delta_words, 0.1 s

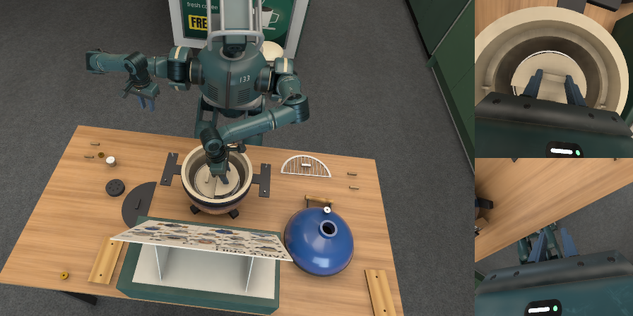R -304 879 817, 0 100 -1, -93 0 36, 28. L 12 946 555, 26 97 -4, -11 -2 -99, 43. Base. Camera 1879, 5 83 56, 100 -5 0

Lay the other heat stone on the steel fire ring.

R right 0 L down 1 close 10 B500500500
